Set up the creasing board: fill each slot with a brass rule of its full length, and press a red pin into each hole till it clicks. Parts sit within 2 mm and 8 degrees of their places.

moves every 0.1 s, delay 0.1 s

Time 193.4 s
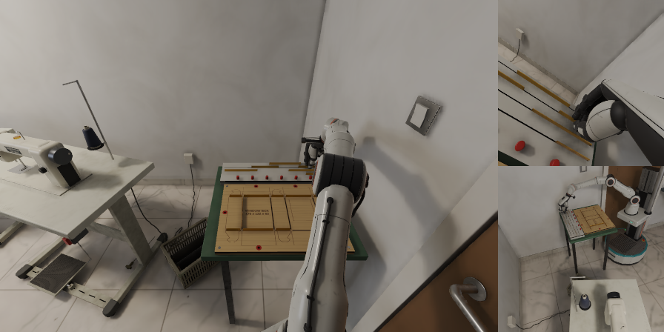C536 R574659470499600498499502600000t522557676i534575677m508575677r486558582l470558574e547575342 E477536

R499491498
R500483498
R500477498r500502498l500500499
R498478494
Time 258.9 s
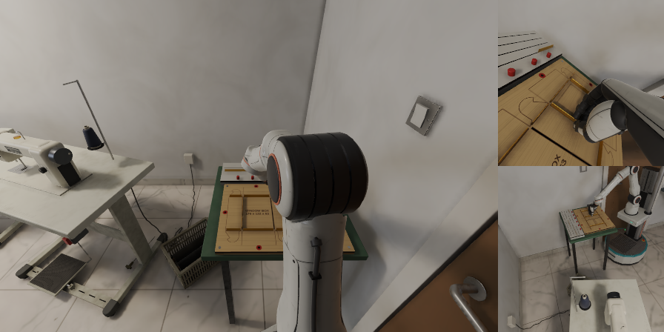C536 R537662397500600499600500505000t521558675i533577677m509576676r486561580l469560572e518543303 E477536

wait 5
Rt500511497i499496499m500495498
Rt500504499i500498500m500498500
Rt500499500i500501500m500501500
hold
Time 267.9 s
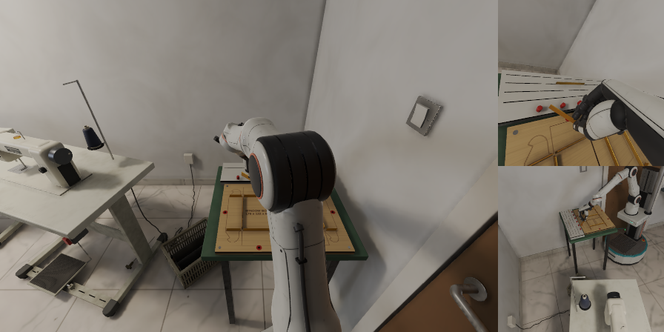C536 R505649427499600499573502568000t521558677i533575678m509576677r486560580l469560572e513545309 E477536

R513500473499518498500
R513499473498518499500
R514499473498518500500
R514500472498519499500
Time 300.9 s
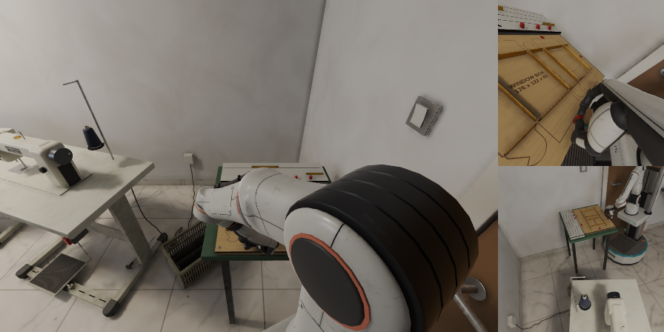C536 R507664356501600500598499519000t526553654i531581656m509564589r486561579l469559572e521537276 E477536

R501503499t502511495m500499500r499500500
Rt502514494i501488495m500499501l501500501
Rt502516492i502486493
Rt502518491i503484492m500500501l501499501
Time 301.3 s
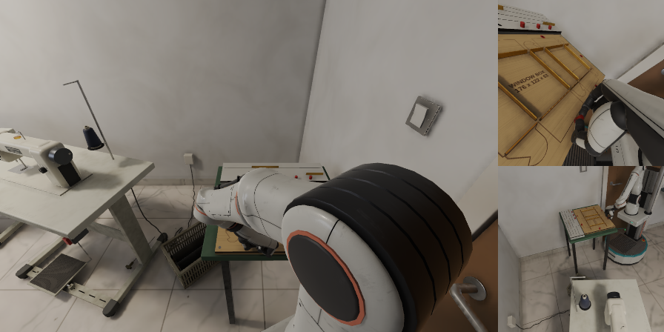C536 R507665356501600500598499519000t526553654i526581656m509564588r485561578l468560571e521537277 E477536

R501503499t503521489i504481490
R501505499t503522489
R501508498
R501511498
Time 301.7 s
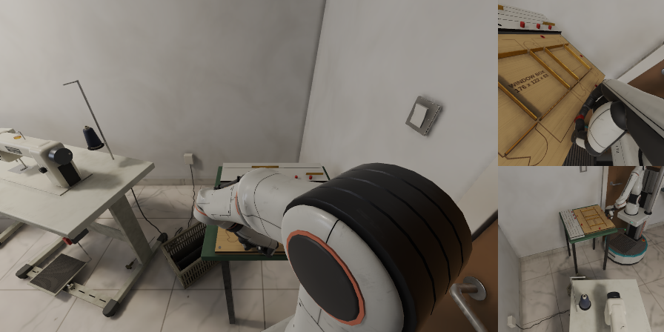C536 R507665356501600500598499519000t527553653i526581655m509564589r485561579l468559572e521537277 E477536

R501513498t501521490i504480489
R501512499
R501505499499501500500t500515493i503484492
hold
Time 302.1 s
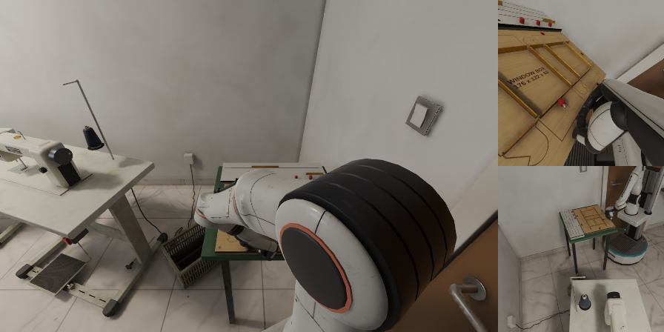C536 R507668355501600500598499519000t527560650i527575653m509564589r485561579l468559572e520537279 E477536

R500505500
Rt500516492i503483491
R500500500500500500500
Ri503484491
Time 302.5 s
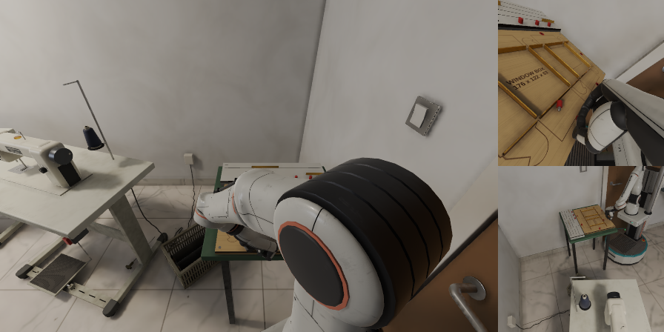C536 R507668356501600500598499518000t527560651i527575653m509564589r485561579l468559572e519538279 E477536

R501501500t501516491i504484490
Rr501500500
Rt501515491i504485490
Rt501514491l500500501
R501498500t500510493i503490493m500499502r500499502l500499502
R501494500t499498498i501501498m500498507r500499505l500499504
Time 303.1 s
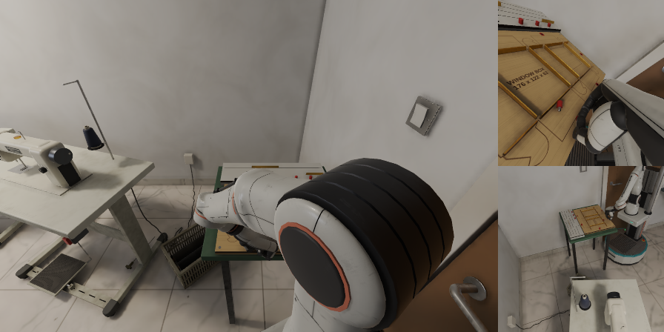C536 R507668356502600500598498518000t527560651i527575654m509564589r486561579l468559572e519537279 E477536

R500488500t498486502i499513502m500500511r500499508l501498507
R500483500t497484504i497515504m500502511r500497511l501497509
R501479502500499500500t498488504i497511504m500500509l501498507
R502479505500496501500t499496502i498503502m500498506r499498505l502498504
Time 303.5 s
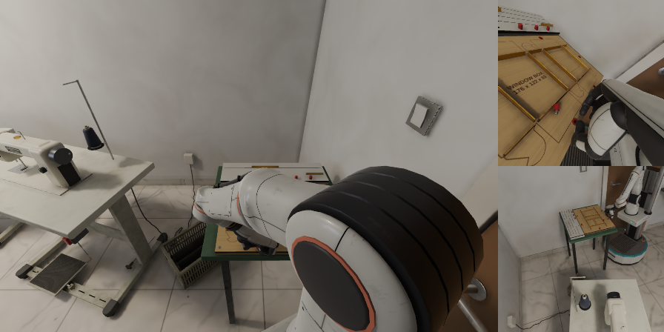C536 R508661356501600500598499519010t524545654i526589657m509564602r486557591l469556582e523537274 E477536

R502483512501492502500t500501500i499499500r499500503l501500502
R503489518502489502500t500502500
R504494523503485502500t500502500r500500501
R505497524504483503500
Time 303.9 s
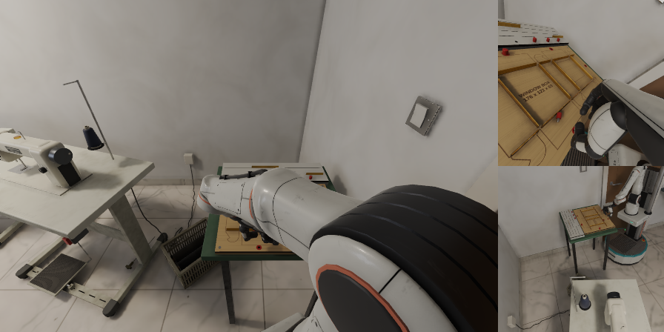C536 R508655364498600502594502535007t524546654i525588657m509561605r486557594l470555584e526537269 E477536

R505499524504483503500t500502500
R504499523504483503500
R504500523504482503500
R504500521504482503500
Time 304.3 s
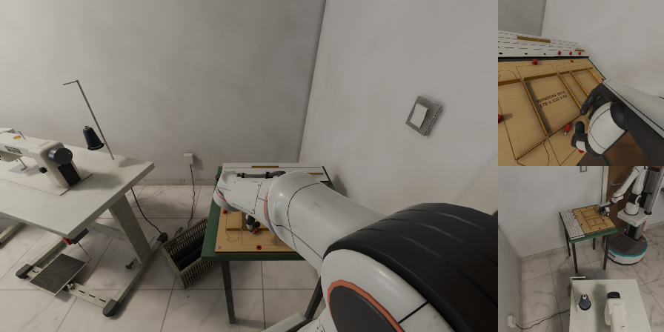C536 R509655373492600504583504556006t524548654i525588657m509561605r486557594l470555584e526538266 E477536

R504500519505482504500
R503499517505483504500
R502499515504483503500t500501500
R502500513504483503500
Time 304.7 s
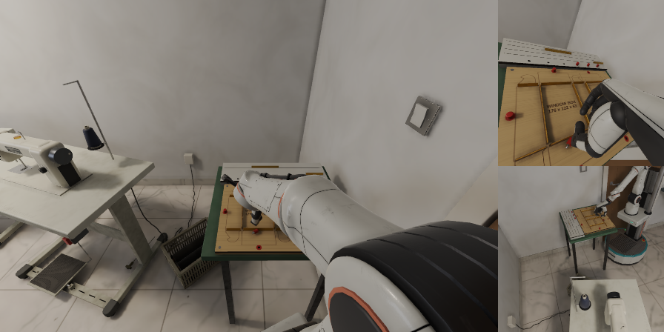C536 R510655381485599506564505577006t524548654i525588657m509561605r486557594l470555584e526538263 E477536

R502500510504483504500
R501499507504485503500
R501499506504486503500
R500500503503489503500
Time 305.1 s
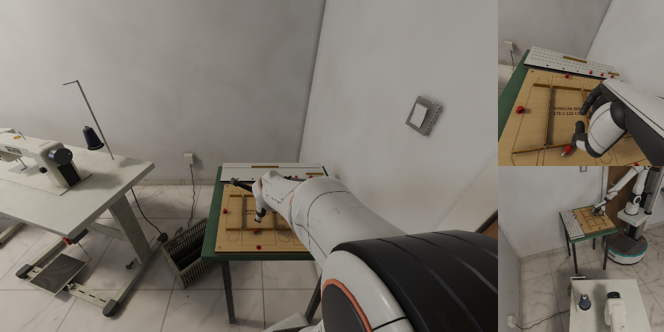C536 R510655386479598505543504590005t524548654i525588657m509561605r486557594l470555584e524538262 E477536

R501500502502491502500
R500500501502492502500
R500500501502492502500
R500500500502492502500
